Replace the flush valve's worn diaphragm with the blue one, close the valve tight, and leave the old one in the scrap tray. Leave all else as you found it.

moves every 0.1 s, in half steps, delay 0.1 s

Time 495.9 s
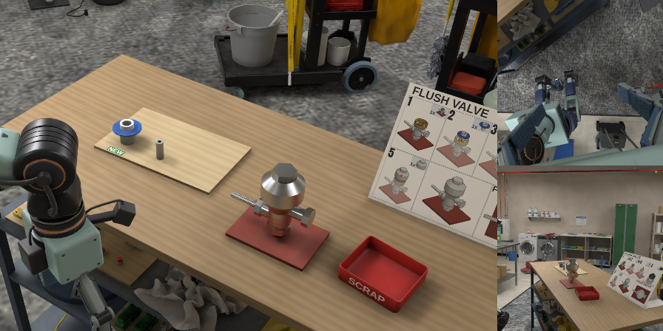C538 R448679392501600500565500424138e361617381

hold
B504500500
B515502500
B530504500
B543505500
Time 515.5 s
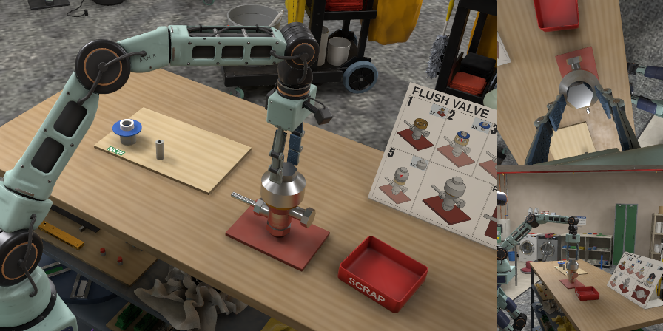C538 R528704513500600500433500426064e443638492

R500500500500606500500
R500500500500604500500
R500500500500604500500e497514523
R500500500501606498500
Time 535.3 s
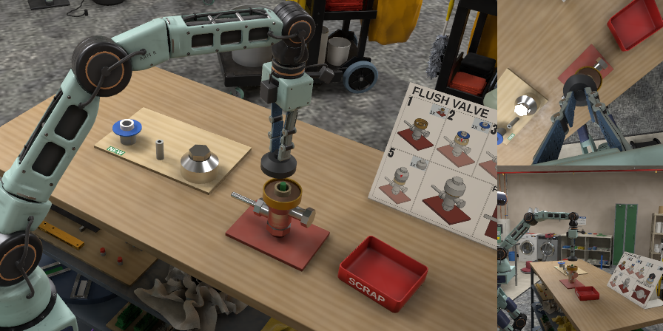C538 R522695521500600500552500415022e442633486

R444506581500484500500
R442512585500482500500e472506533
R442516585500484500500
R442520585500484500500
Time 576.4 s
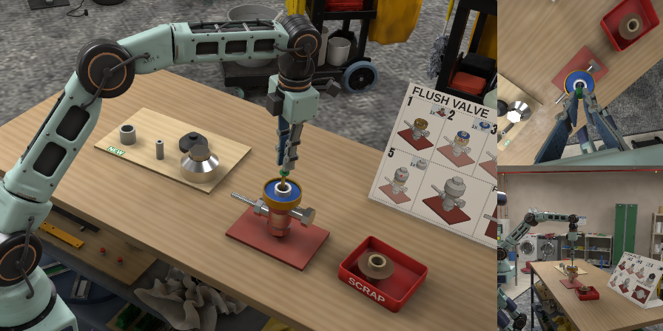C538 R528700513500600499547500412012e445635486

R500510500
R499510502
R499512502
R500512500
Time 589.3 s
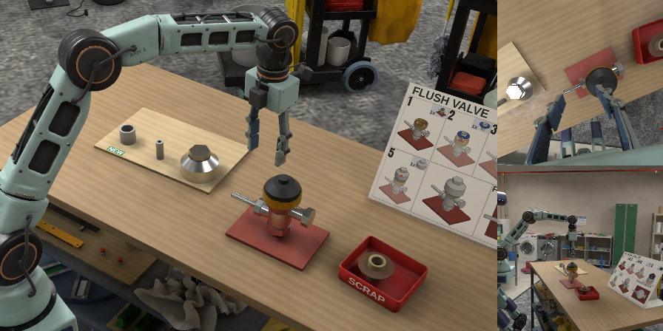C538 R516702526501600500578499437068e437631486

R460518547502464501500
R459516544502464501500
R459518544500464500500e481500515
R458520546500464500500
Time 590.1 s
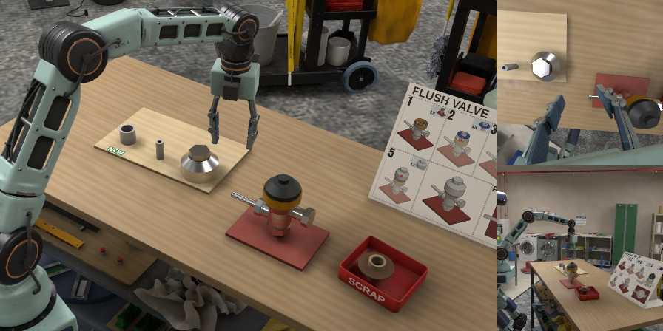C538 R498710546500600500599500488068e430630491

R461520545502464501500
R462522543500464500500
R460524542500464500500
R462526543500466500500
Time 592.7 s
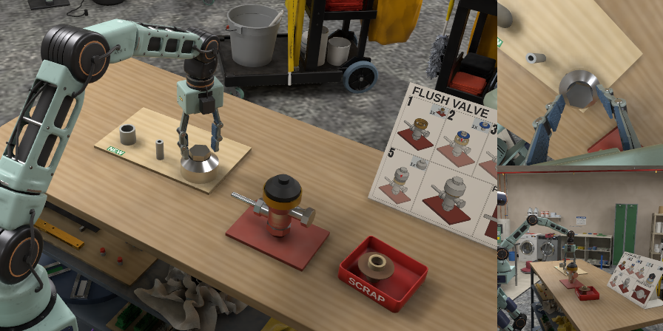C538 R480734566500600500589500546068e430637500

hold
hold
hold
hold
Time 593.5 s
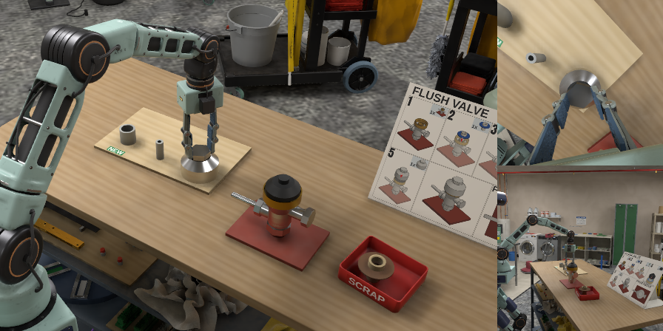C538 R480732566500600500589500546046e429636500

R515438485502492501500e496484482
R527426469500484500500
R538424457500474500500
R551426446500466500500
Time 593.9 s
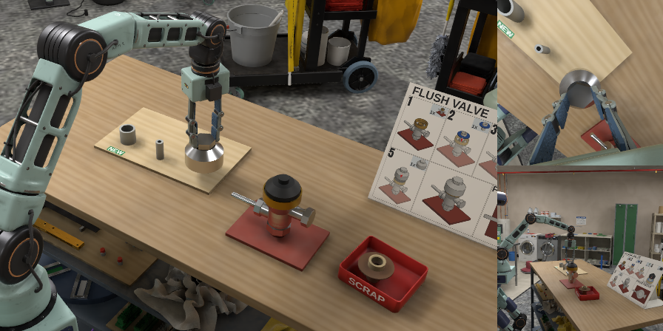C538 R486718560500600500582500557046e430632494

R555434438500462500500
R559436436500462500500
R559440436500462500500
R559442434500462500500
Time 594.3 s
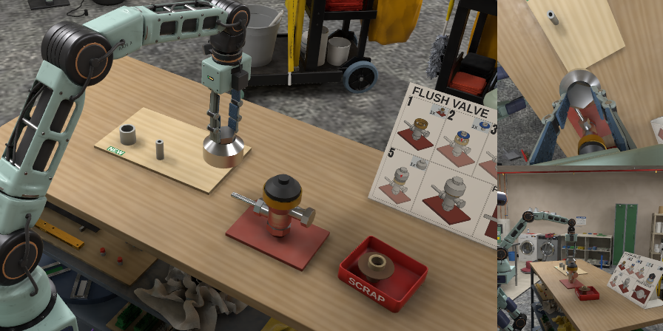C538 R498704546500600500562500578046e435629486

R559440434500462500500
R559440434500464500500
R559442434500462500500
R559446434500462500500
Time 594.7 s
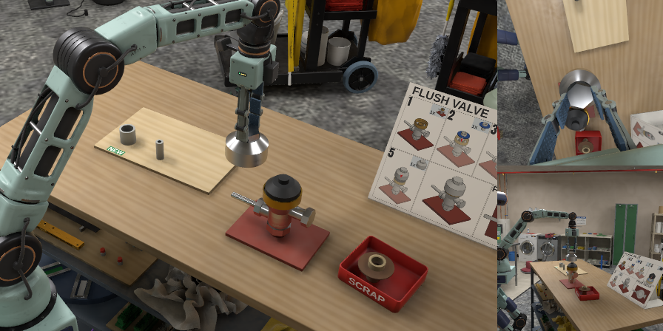C538 R513690529499600500534500594046e442629480

R559452434501464498500
R558464438501468498500
R548484446500472500500
R539504455498476499500
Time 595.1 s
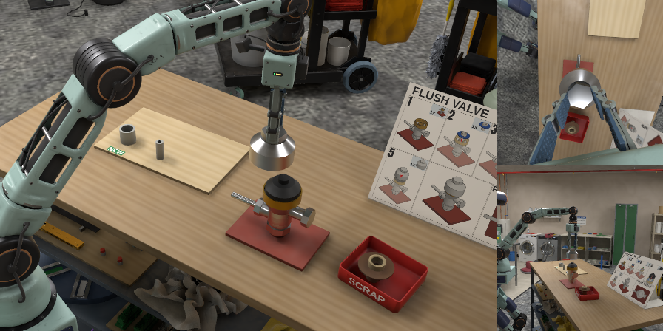C538 R524684517499600501513500599046e450633476

R527528469498478499500
R516546482500480500500e500498496
R506552492500486500500e494494499
R501544498500492500500e492496498
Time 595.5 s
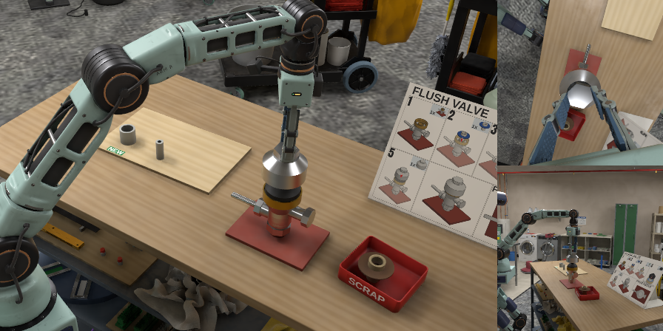C538 R529694513499600500498500600046e451633474

R498532499
R498522499
R498510499
hold
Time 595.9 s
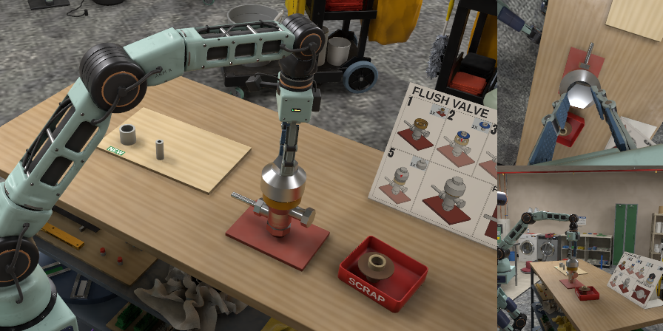C538 R528700513499600500497500600046e450632474

R500496500
hold
R500498500
R500502500
R500506500
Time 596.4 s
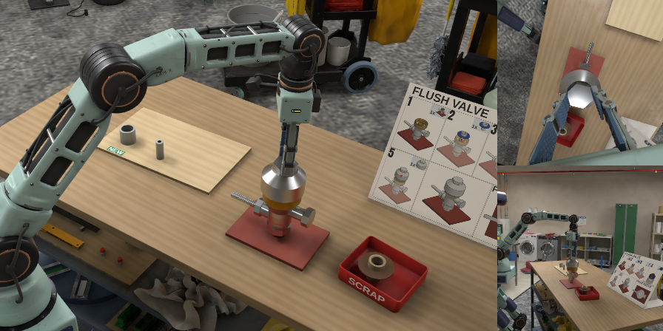C538 R529700513499600500497500600046e451632474

R498506499
R498506499
R500506500
R500508500
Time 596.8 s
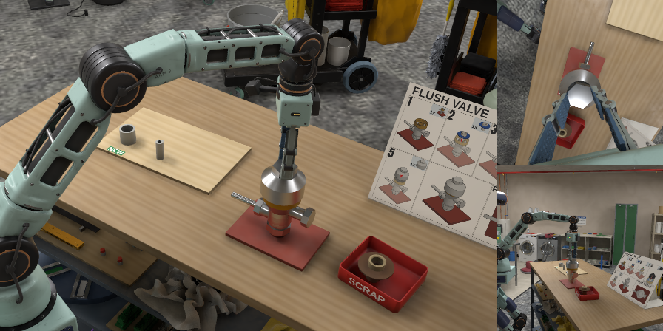C538 R529702513499600500497500600046e450632474

R498506499
R500506500
hold
hold
R500506500500546500500
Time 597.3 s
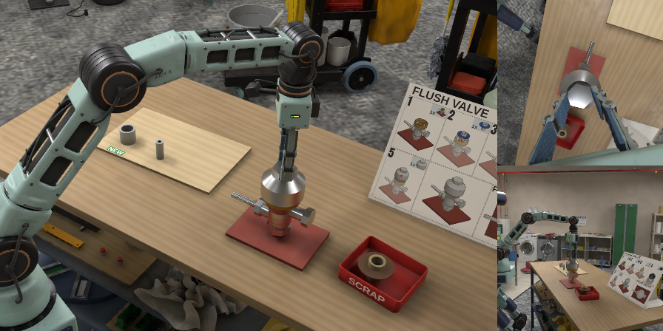C538 R528703513500600500497500600046e451632474

R500506500498590499500
R500506500498606499500
R500506500498608499500
R499506502498608499500
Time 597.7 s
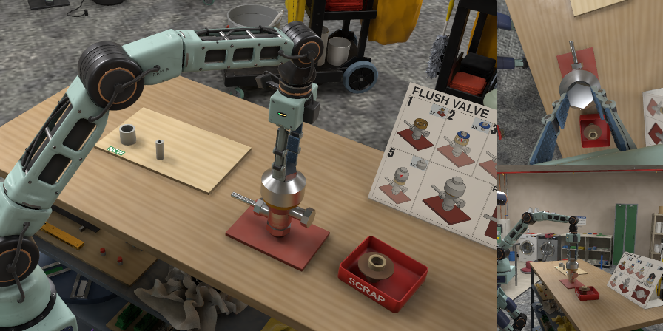C538 R528703513500600501565500576046e449632476

R499506502498608499500
R499504502498610499500
R501504503497608501500e491508527
R501504503497608501500
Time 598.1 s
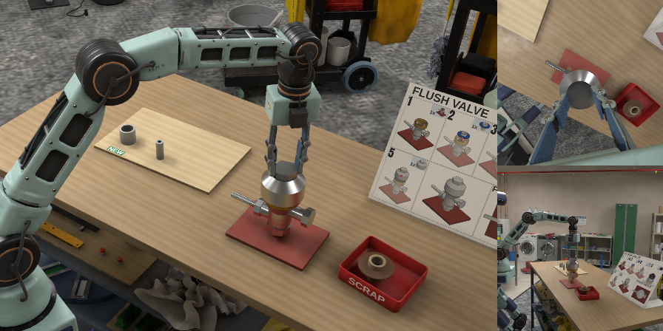C538 R528703513500600501600500503046e447633480

R501504503497608501500
R502504501497606501500
R502502501497608501500
R502502501497608501500
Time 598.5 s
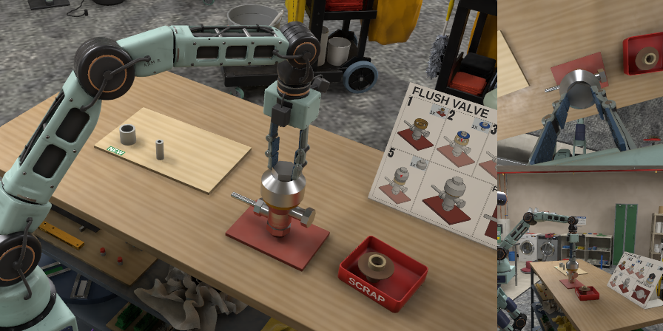C538 R528703513500600501570500429046e445634484

R502502501497608501500
R502502501500606500500
R502500501500610500500e496514525
R502500501500608500500
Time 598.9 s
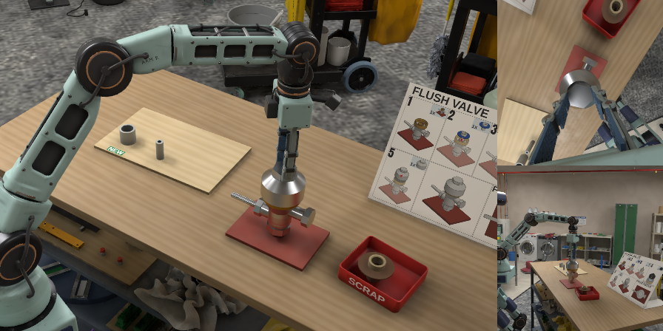C538 R528703513500600500495500400046e444636488

R502500501498606499500
R502500501498606499500
R502500501498608499500
R502498501498608499500
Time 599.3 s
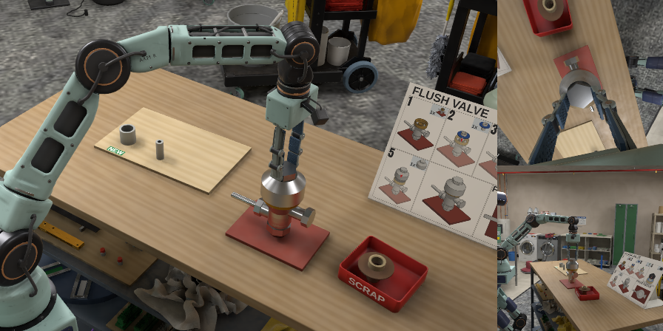C538 R528703513500600500423500436046e443638492

R502498501498606499500
R502498501498608499500e498516526
R502498501498606499500
R500498500498606499500
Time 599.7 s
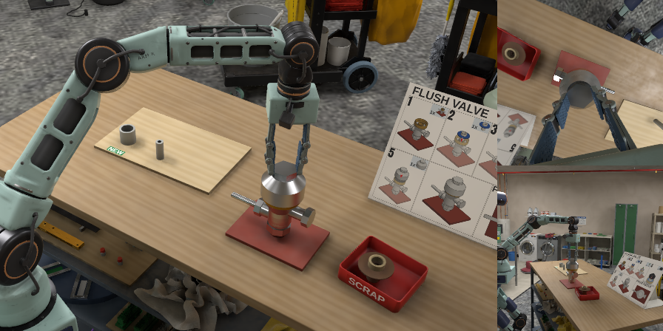C538 R528703513500600500401500512046e442640497

R500496500500608500500
R500496500500606500500
R500496500500598500500e500520521
R500496500500562500500
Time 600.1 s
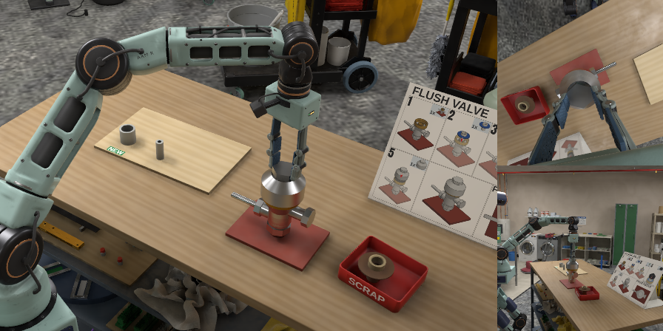C538 R528704513500600500440500580046e442644501

R499496502500520500500
hold
hold
R500498500500500500518
hold
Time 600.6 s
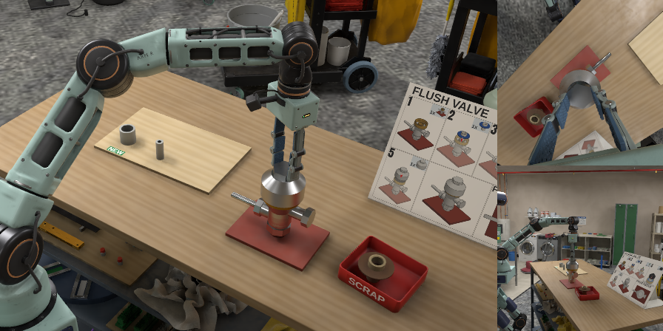C538 R528704513500600500448500585046e442645501

hold
hold
hold
hold
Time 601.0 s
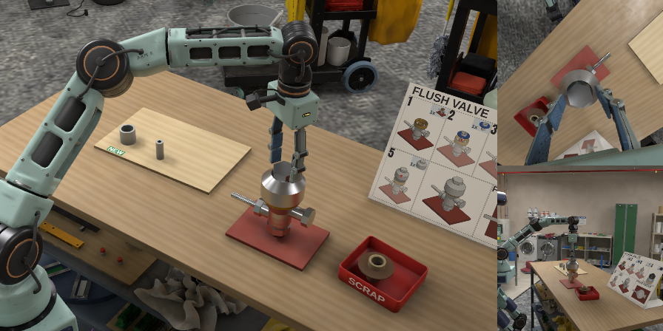C538 R528703513500600500448500585064e442645501

R500500500500492500500
R500500500500454500500
R500500500500416500500
R500500500500400500500
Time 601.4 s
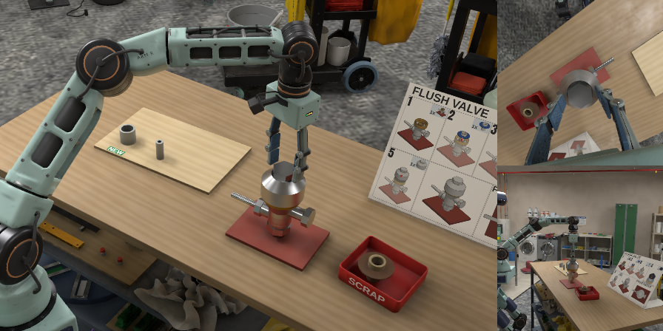C538 R528703513500600500422500563064e442643499

R500500500500394500500
R500502500500394500500
R500500500500396500500e502490488
R500500500500396500500
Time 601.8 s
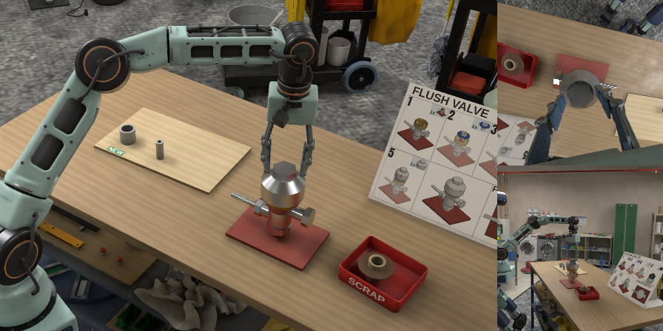C538 R528703513500600500402500478064e442640496

R499500502500396500500
R500500500500394500500
R501500498500396500500
R500500500500396500500
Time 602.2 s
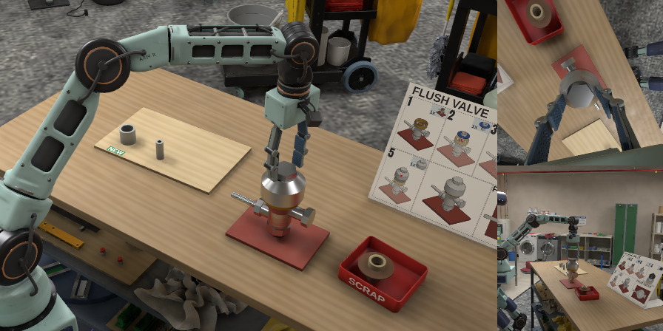C538 R528703513500600500441500419064e443637491

R500500500499396502500
R500500500499394502500
R500502500500396500500e502494488
R498500499500396500500
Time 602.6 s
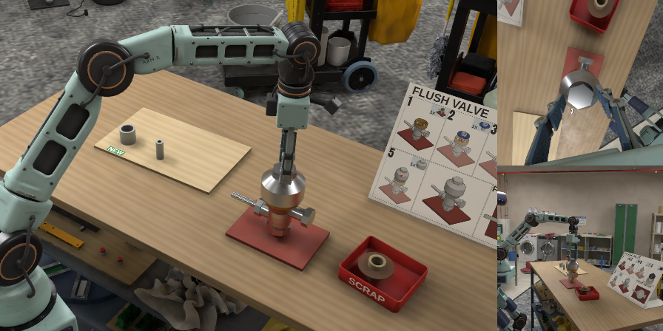C538 R528704513500600500526500403064e444635487

R499500502500394500500
R503500499502396501500
R500502500502396501500
R500500500500394500500
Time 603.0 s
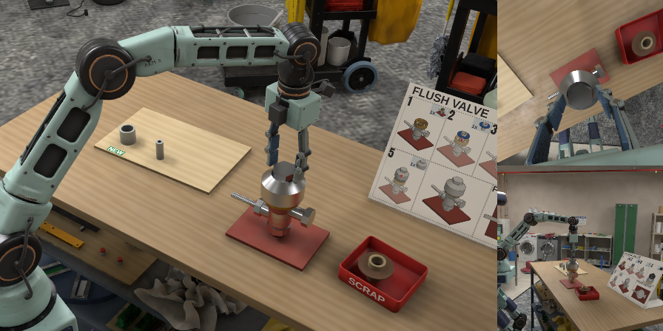C538 R528704513500600500583500444064e446634483

R498500499500396500500
R500500500500396500500
R500500500500396500500e505498491
R500500500500396500500
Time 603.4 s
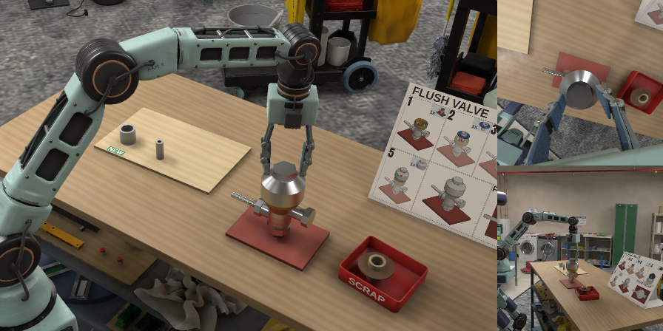C538 R528703513500600500598500520064e447633480

R500500500500396500500
R500500500502396501500
R500500500502402501500
R500500500500440500500
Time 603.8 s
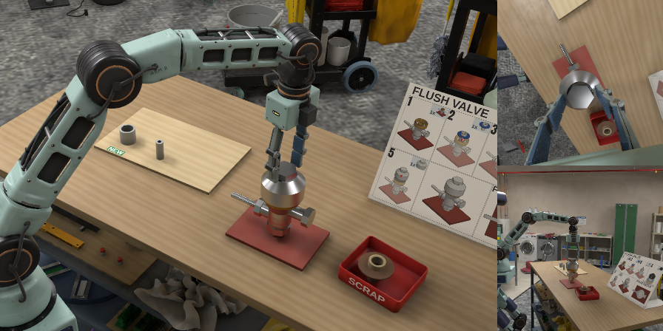C538 R528703513500600500555500583064e449632476

hold
R500500500500498500500
hold
R500500500500500500470
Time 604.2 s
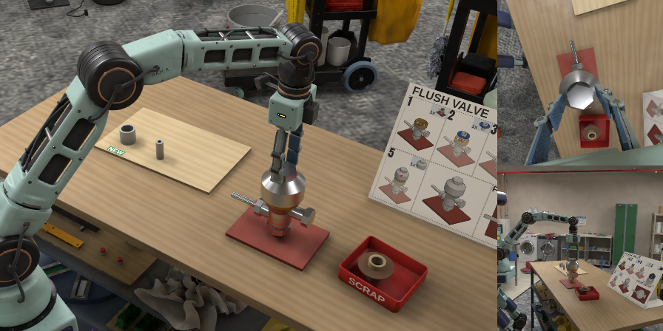C538 R528703513500600500547500588064e449632476

hold
hold
hold
hold
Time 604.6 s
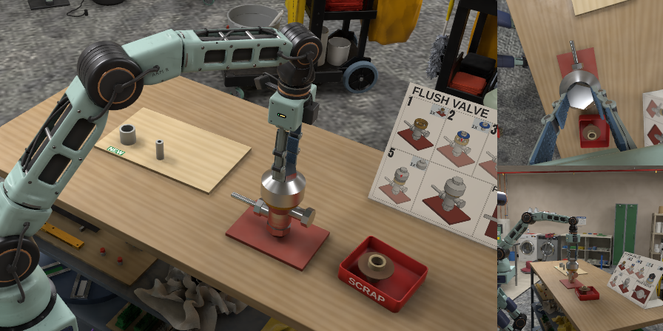C538 R528703513500600500547500588046e449632476

hold
R500500500500508500500
R500500500500546500500
R500500500500584500500
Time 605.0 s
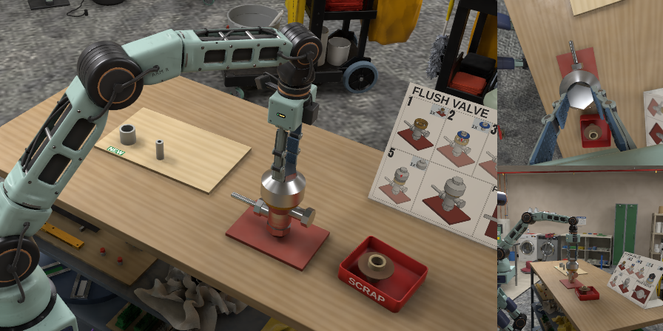C538 R528703513500600500567500574046e449632476

R500500500498600499500
R500500500498604499500
R500500500498604499500e491504522
R500500500498604499500
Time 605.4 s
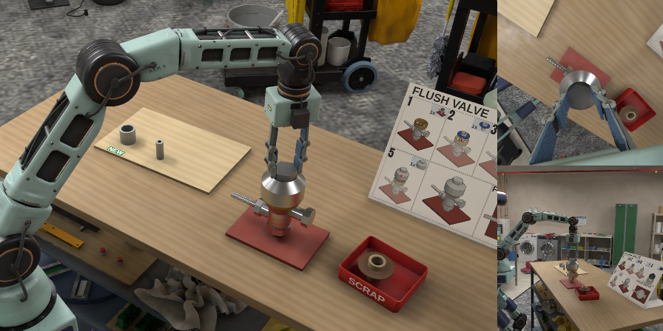C538 R528704513500600501600500504046e447633480

R500500500498606499500
R500500500498606499500
R500500500498606499500
R500500500497602501500
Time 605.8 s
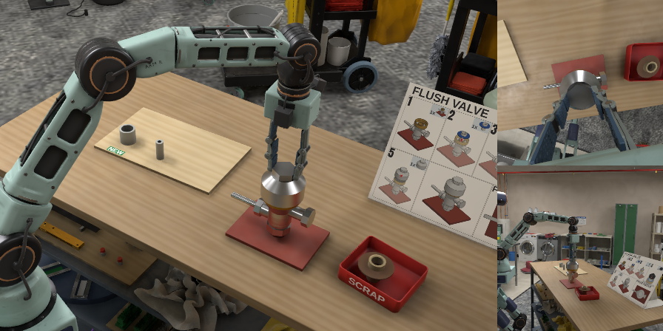C538 R528704513500600501578500438046e446633483

R500500500497604501500e494510524
R500500500498604499500
R500500500498604499500
R500498500498604499500
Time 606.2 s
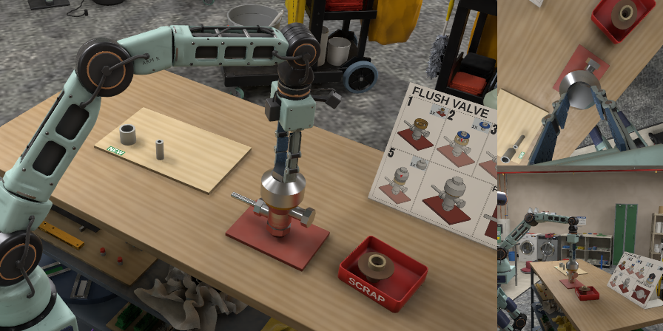C538 R528704513500600500510500400046e444635487

R500498500498604499500
R500498500498604499500
R500498500498606499500e496516525
R499498502498606499500
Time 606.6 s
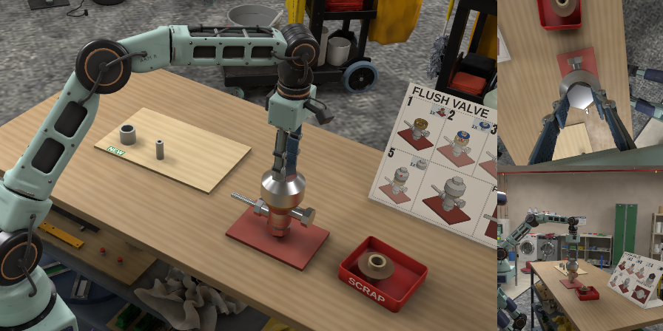C538 R528704513500600500436500424046e443637491

R499498502498606499500
R499498502498604499500
R501498503500604500500
R501498503500606500500e499518524
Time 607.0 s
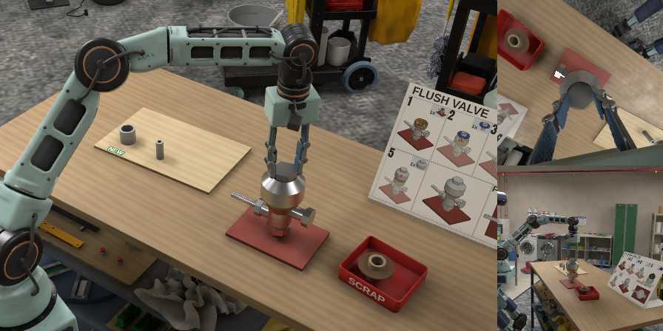C538 R528704513500600500400500505046e442640495

R501498503500604500500
R501498503500602500500
R501496503500604500500
R501496503500596500500
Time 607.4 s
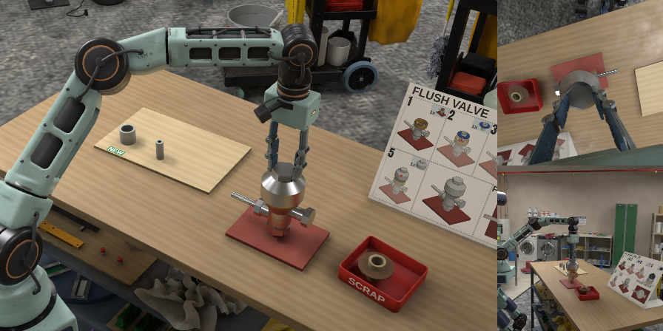C538 R528704513500600500427500568046e441643500

R501496503500560500500
R502496501500520500500
hold
hold
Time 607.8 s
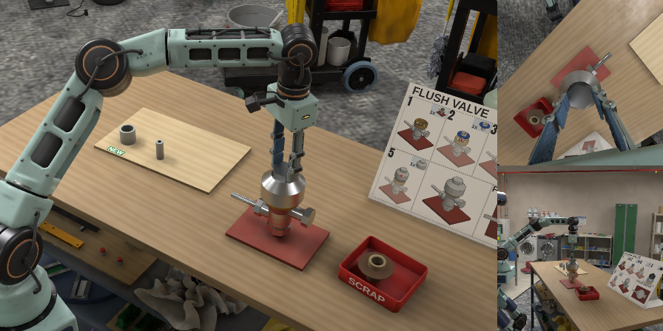C538 R528704513500600500448500586046e441644501

R500500500500500500500
hold
hold
hold
R500500500500500500518
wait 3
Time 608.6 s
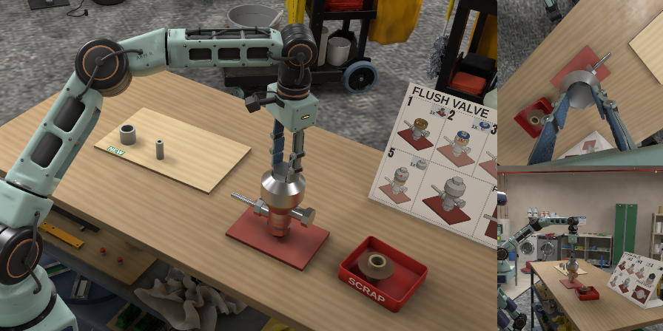C538 R528704513500600500448500586059e441644501

R500500500500496500500
R500500500500464500500
R502498501500424500500
R502496501500406500500
